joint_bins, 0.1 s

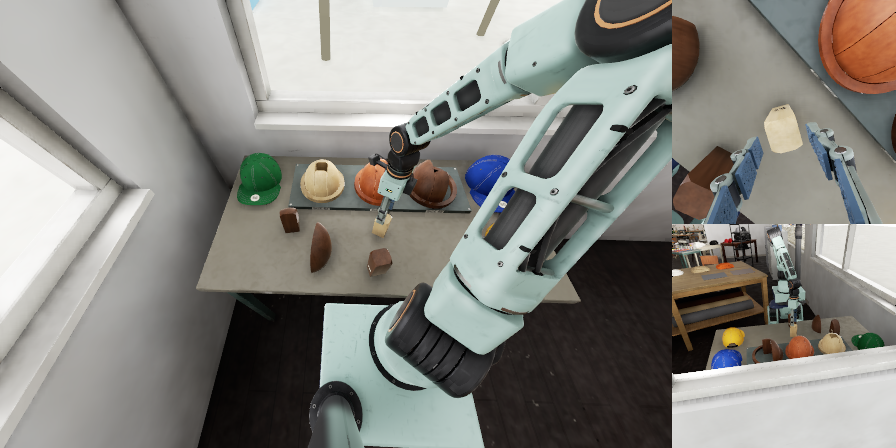R joints 35 29 40 125 -33 35 -33, 416 -8 137, 1 0 -100, 87 -48 1, 59. Torso joints 409. Base. Camera -11 137 731, 53 2 -85, 4 -100 0

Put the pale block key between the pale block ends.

129 132 127 127 127 127 126 108 128 128 128 128
